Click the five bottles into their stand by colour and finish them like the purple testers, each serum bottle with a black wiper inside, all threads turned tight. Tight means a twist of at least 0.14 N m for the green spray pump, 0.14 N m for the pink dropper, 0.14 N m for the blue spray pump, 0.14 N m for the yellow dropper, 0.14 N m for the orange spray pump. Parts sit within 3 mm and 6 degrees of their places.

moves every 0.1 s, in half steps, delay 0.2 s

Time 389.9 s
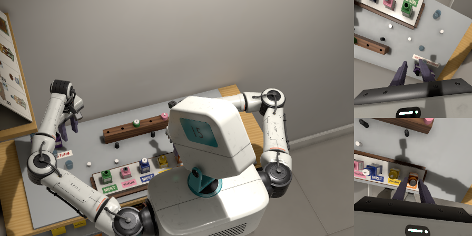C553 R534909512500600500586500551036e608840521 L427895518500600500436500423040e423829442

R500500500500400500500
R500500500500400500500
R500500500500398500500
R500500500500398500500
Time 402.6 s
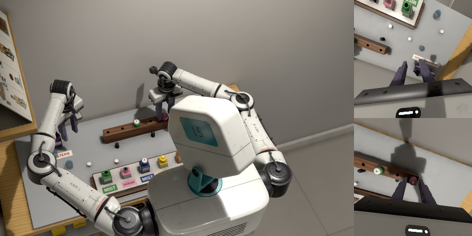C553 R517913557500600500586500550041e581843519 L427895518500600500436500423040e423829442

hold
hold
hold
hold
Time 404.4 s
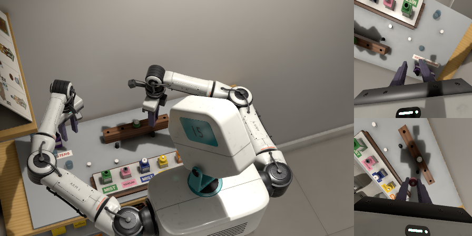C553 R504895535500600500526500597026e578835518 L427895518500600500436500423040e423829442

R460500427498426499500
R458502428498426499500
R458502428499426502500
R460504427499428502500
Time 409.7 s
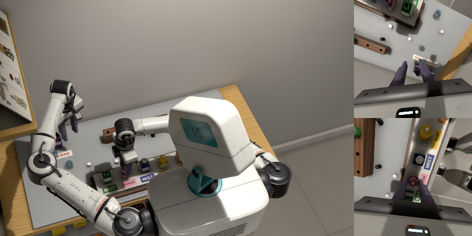C553 R481914493500600500543500410036e555849505 L427895518500600500436500423040e423829442

R500500500500474500500
R500500500500446500500
R500500500500424500500
R500500500500408500500
R500500500500400500500
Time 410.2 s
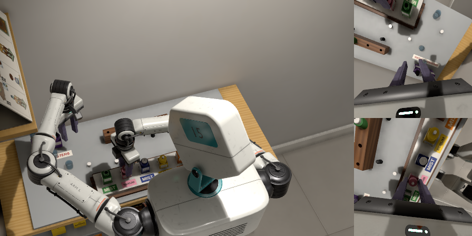C553 R481914492500600500561500420036e555848505 L427895518500600500436500423040e423829442

R500500500500400500500
R500500500500400500500
R500500500500398500500
R500500500500398500500
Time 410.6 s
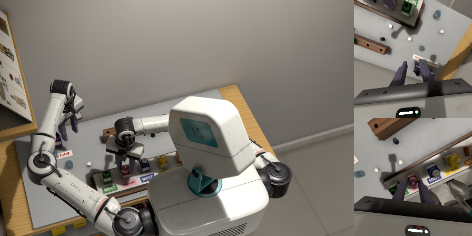C553 R481913492500600500598500481036e555847505 L427895518500600500436500423040e423829442

R500500500500400500500
R500500500500400500500
R500500500500400500500
R500500500500400500500
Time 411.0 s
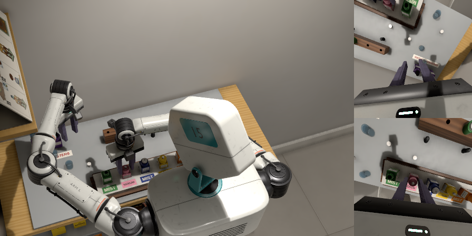C553 R481913493500600500583500555036e555846505 L427895518500600500436500423040e423829442

R500500500500398500500
R500500500500398500500
R498500499500400500500
R498500499500400500500
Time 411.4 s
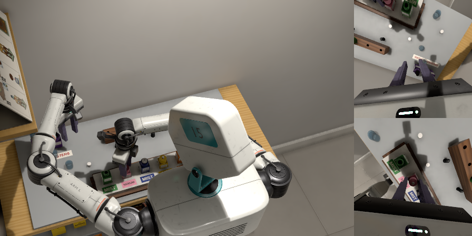C553 R481913492500600500521500598036e555844506 L427895518500600500436500423040e423829442

R500500500500400500500
R500500500500400500500
R500500500500398500500
R500500500500398500500
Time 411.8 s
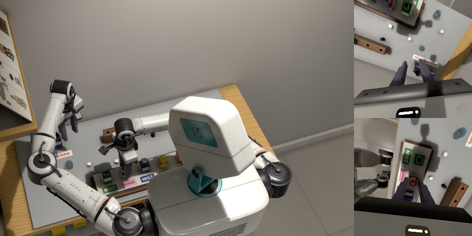C553 R481913492500600500448500585036e555844505 L427895518500600500436500423040e423829442

R502500501500400500500
R502502501500400500500
R500502500500400500500
R500500500501400498500
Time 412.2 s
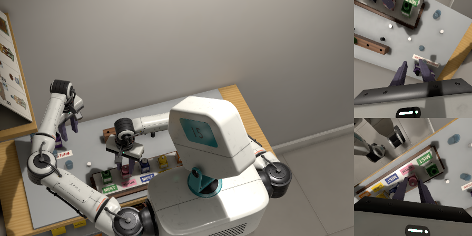C553 R481913492500600500403500524036e555843506 L427895518500600500436500423040e423829442

R500498500501398498500
R500500500500398500500
R500500500500400500500
R500500500500400500500
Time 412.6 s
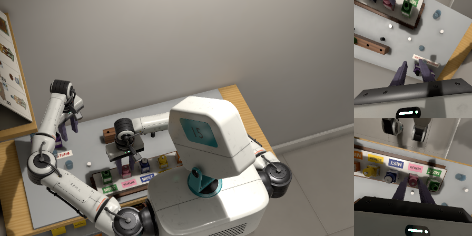C553 R481914492500600500414500450036e555842505 L427895518500600500436500423040e423829442

R498500499500402500480
R499500502500416500500
R500500500500436500500
R500500500500464500500
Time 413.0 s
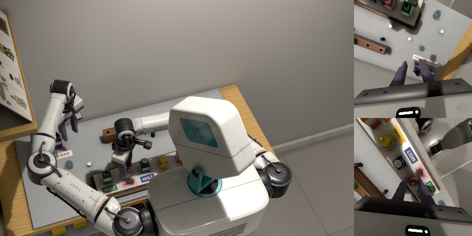C553 R481914492500600500472500404036e555842505 L427895518500600500436500423040e423829442

hold
hold
hold
hold
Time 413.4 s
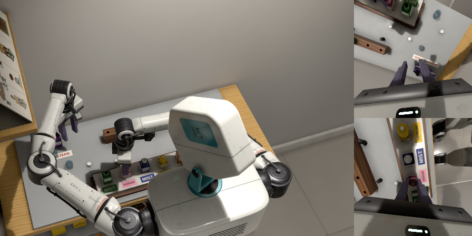C553 R481914493500600500503500400027e555842505 L427895518500600500436500423040e423829442

R500502500500526500500
R500504500500554500500
R500504500500576500500e500508500
R500506500500592500500
R500506500500600500500
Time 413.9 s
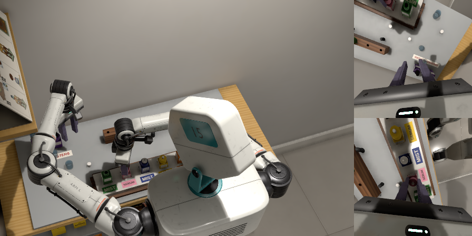C553 R481914493500600500483500402027e555842505 L427895518500600500436500423040e423829442

R500506500500602500500
R500506500500602500500
R500506500500602500500
R500506500500602500500
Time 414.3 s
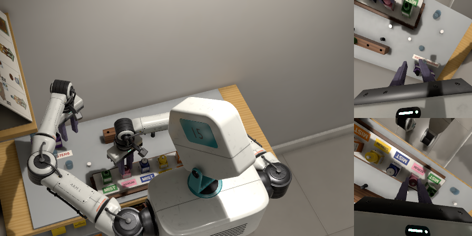C553 R481914493500600500421500438027e555843505 L427895518500600500436500423040e423830442

R500506500500602500500e502510501
R500506500500602500500 Le500494500
R500506500500602500500e503512499
R500506500500602500500
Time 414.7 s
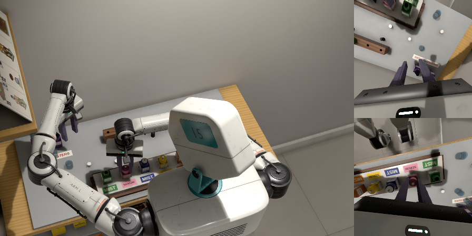C553 R481914493500600500401500510027e555843505 L427895518500600500436500423040e423830442

R500506500500602500500
R500506500500602500500
R500506500500602500500
R500506500500602500500
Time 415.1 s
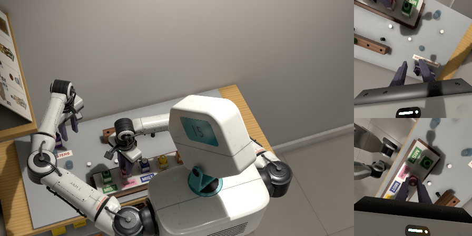C553 R481914493500600500436500577027e555845505 L428895518500600500436500423040e423828442

R500506500500600500500 L500500500
R500506500500600500500
R500506500500602500500
R500506500500602500500
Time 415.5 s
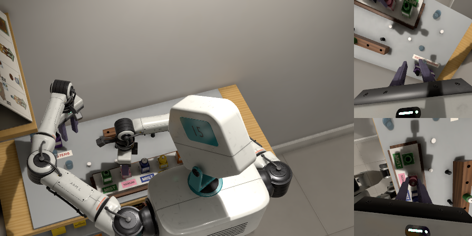C553 R481914492500600500508500600027e555846505 L428895518500600500436500423040e423828442

R500506500500602500500
R500506500500602500500
R500506500500602500500
R500506500500602500500
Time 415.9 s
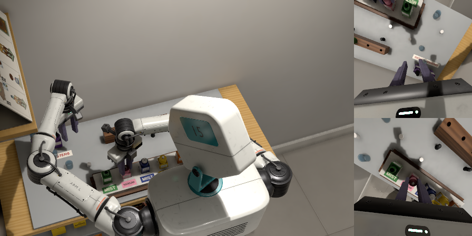C553 R481914492500600500575500566027e555846505 L428895518500600500436500423040e423828442

R500506500500600500500
R500506500500600500500
R500506500500602500500
R500504500500602500500
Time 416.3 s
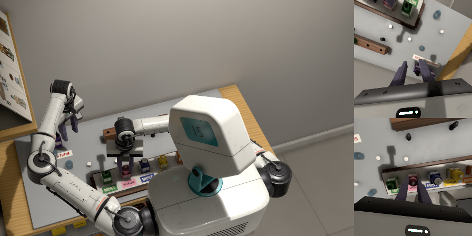C553 R481914492500600500600500495027e555848505 L428895518500600500436500423040e423828442

R500502500500598500510
R500502500500584500509
R500500500500566500500
R500498500500536500500
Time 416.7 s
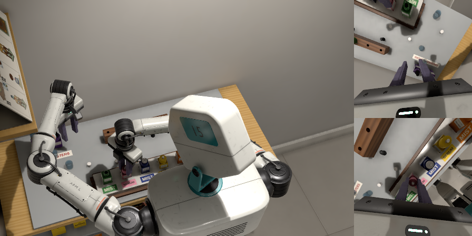C553 R481914492500600500569500428027e555849505 L427895518500600500436500423040e423828442

R500500500500512500500
R500500500
hold
hold
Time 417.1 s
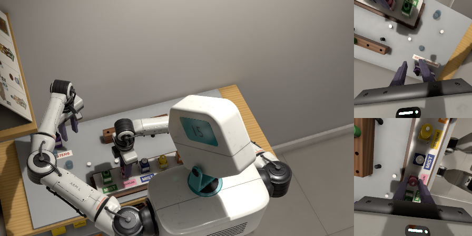C553 R481914492500600500543500410036e555850505 L427895518500600500436500423040e423828442

hold
R500500500500474500500
R500500500500446500500
R500500500500424500500
R500500500500410500500
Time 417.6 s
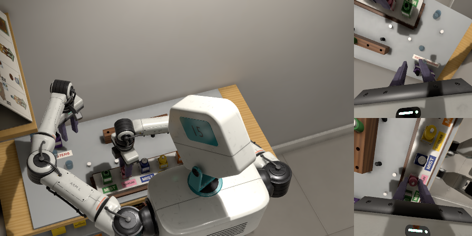C553 R481914492500600500555500417036e555849505 L428895518500600500436500423040e423828442

R500500500500402500500
R500500500500400500500
R500500500500402500500
R499500502500402500500
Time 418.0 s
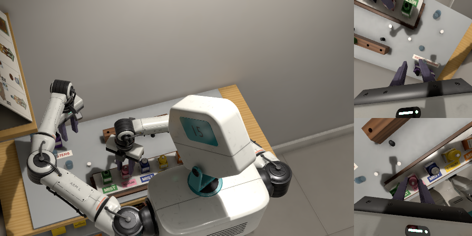C553 R481914492500600500596500471036e555848505 L428895518500600500436500423040e423828442

R499502502500400500500
R500502500500400500500
R501500498500402500500
R500498500500402500500
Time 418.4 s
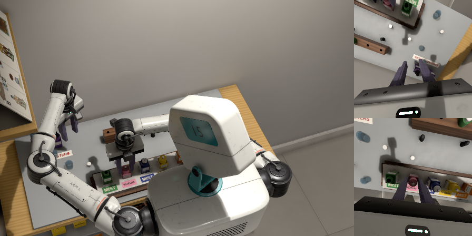C553 R481914493500600500589500545036e555846505 L428895518500600500436500423040e423828442

R500500500500400500500
R500500500500400500500
R500500500500402500500
R500500500500402500500
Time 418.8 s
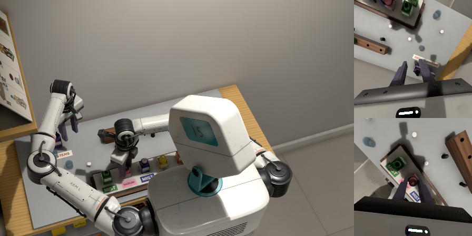C553 R481914492500600500534500594036e555845505 L427895518500600500436500423040e423828442

R500500500500400500500
R500500500500404500481
R500500500500418500500
R500500500500436500500
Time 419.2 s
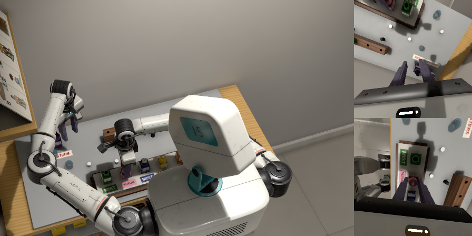C553 R481914492500600500460500592036e555844505 L427895518500600500436500423040e423828442

R500500500500464500500
hold
hold
hold
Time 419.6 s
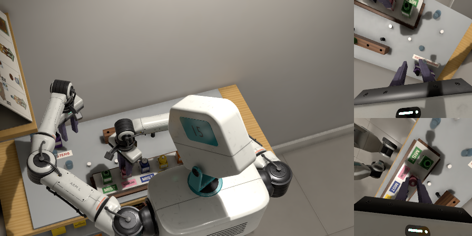C553 R481914492500600500428500570027e555843506 L428895518500600500436500423040e423828442

hold
R500502500500526500500
R500504500500552500500
R500504500500574500500
R500506500500590500500e501516498
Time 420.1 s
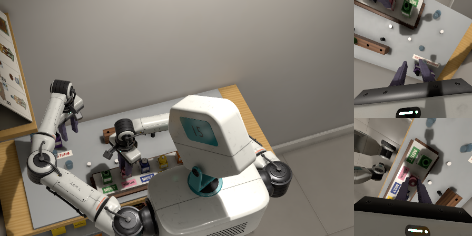C553 R481914492500600500439500579026e555843505 L428895518500600500436500423040e423828442

R500506500500598500500
R500506500498600499500
R500506500500598500500
R500506500500598500500
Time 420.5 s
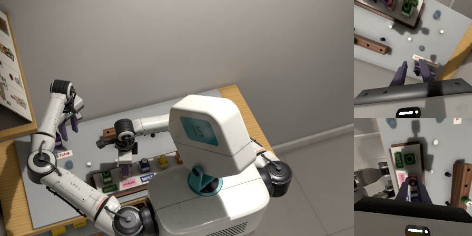C553 R481914493500600500502500600026e555845505 L428895518500600500436500423040e423828442

R500506500499600502500
R500506500500600500500
R500506500500598500500
R500506500499598502500
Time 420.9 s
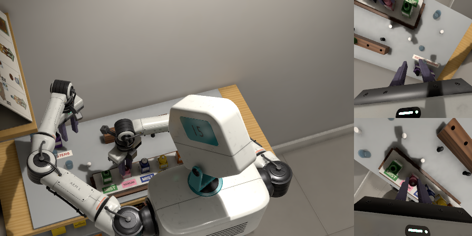C553 R481914493500600501569500572026e555846505 L428895518500600500436500423040e423828442

R500506500499600502500
R500506500500600500500
R498506499500598500500
R498506499499598502500
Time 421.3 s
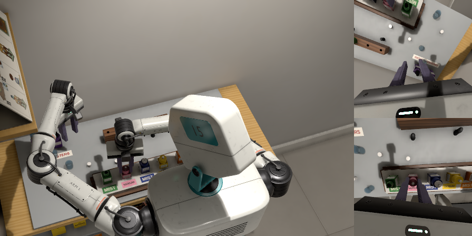C553 R481915493500600500600500506026e555847505 L428895518500600500436500423040e423828442

R498506499499598502500
R498506499500596500500
R498506499499584502500
R498506499499566502500
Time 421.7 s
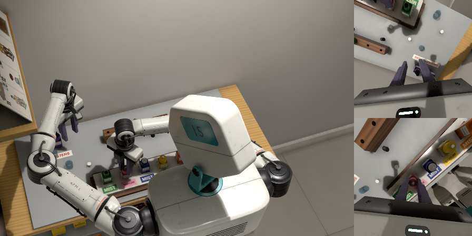C553 R481915493501600500578500437026e555848505 L428895518500600500436500423040e423828442

R498506499500538500500
hold
hold
R500504500500502500510
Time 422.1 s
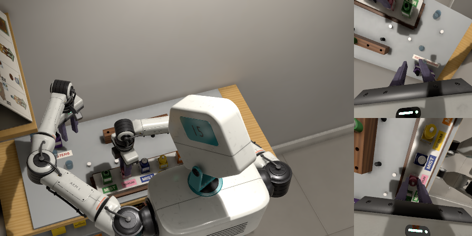C553 R481915492500600500549500413027e555849504 L428895518500600500436500423040e423828442

R500502500500500500509
hold
hold
hold
hold
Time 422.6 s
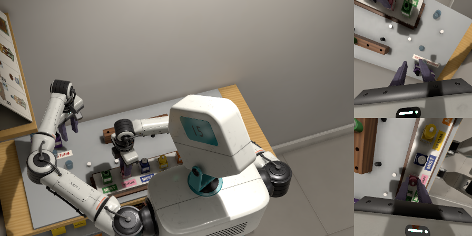C553 R481915492500600500549500413033e555849504 L428895518500600500436500423040e423828442

hold
hold
R500482500
R502462501
R510450509
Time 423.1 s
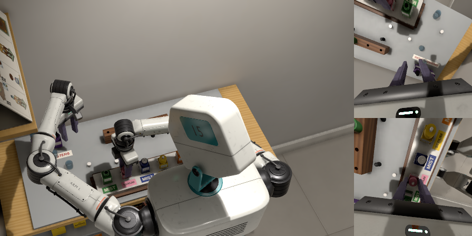C553 R481915492500600500549500413036e555849504 L427895518500600500436500423040e423828442

R523450520
R544454539
R564462556 L504500501
R573470563 L518500510
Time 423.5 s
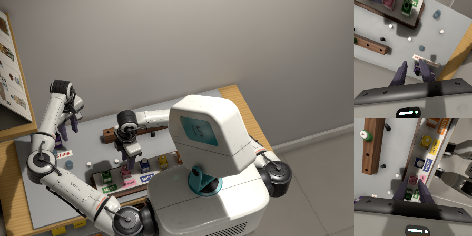C553 R484904495500600500549500413036e557845507 L427895518500600500436500423040e423828442

R574476565 L538502518
R575480568 L564502530
R576484566 L582502538
R576486566 L591504543
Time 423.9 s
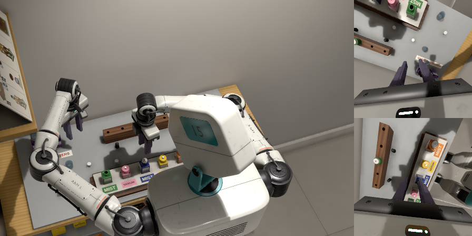C553 R500897510500600500549501413036e572842516 L433895520500600500436500423040e424828445

R576488566 L594506546
R575490568 L594506546
R577490568 L595508544
R578492566 L595510544
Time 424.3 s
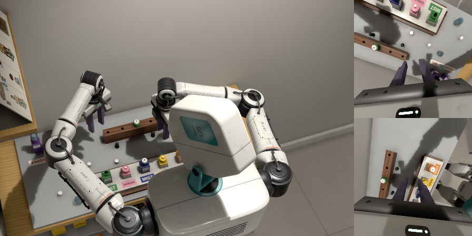C553 R517894525500600500549500413036e589840520 L454896530500600500436500423040e433828456

R576494566 L593512544
R575494568 L591514543
R577494568 L587516542
R577496568 L569518534
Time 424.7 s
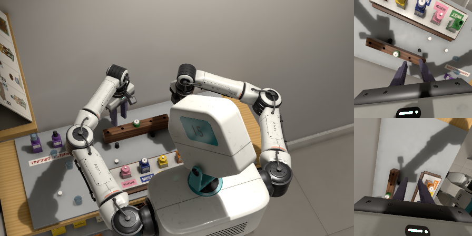C553 R534893540500600500549500413036e604840521 L475899540500600500436500423040e448830468

R575498568 L547518523
R575500568 L524516512
R576502566 L509512505
R571506562 L503506503
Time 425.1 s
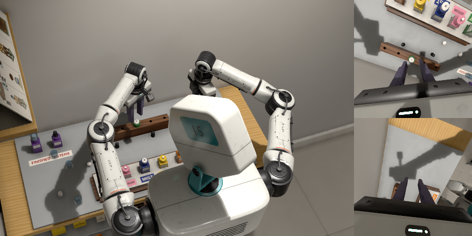C553 R551892555500600500549500413036e615839520 L488903546500600500436500423040e463833475

R560510555
R542512538
R526510523 L498500499
R513508511
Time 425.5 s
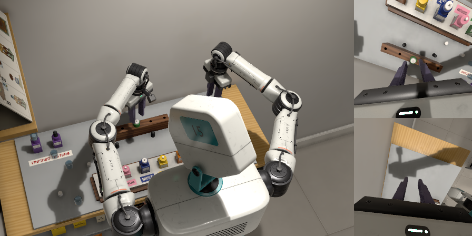C553 R566894567500600500549500413036e621839519 L489904547500600500436500423040e465834476

R503506503
hold
hold
R500500500
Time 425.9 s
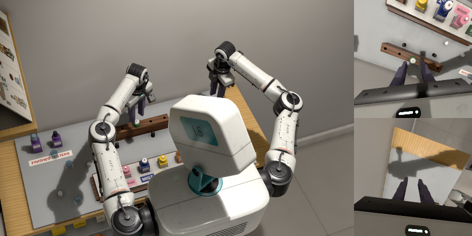C553 R568895570500600500549500413036e622839519 L489904547500600500436500423040e464834476

hold
L500504500
L500520500
L500538500
L500544500
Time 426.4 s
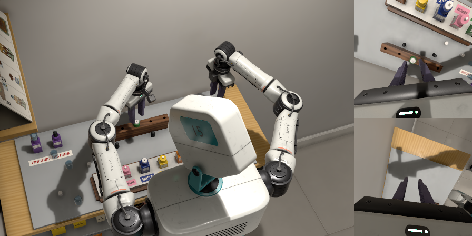C553 R568895570500600500549500413036e622839519 L489905547500600500436500423040e464834476

L500540500500500500476
L500528500
L500516500
hold
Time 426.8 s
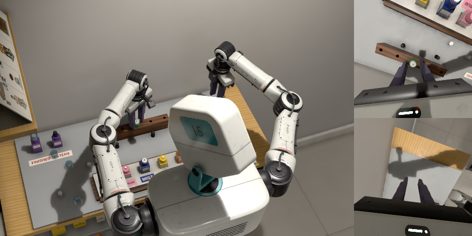C553 R568895570500600500549500413036e622839519 L489913547500600500436500423038e465838476

hold
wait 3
L500486500
L500464500
R500500500 L500436500
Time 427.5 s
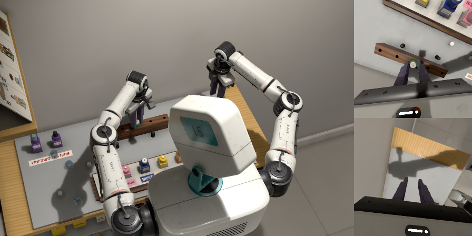C553 R568895569500600500549500413036e622839519 L489914547500600500436500423026e465839476

L499422497498498499500
L497428491498492499500
L493446481500480500500
L482460459500460500500e445466474
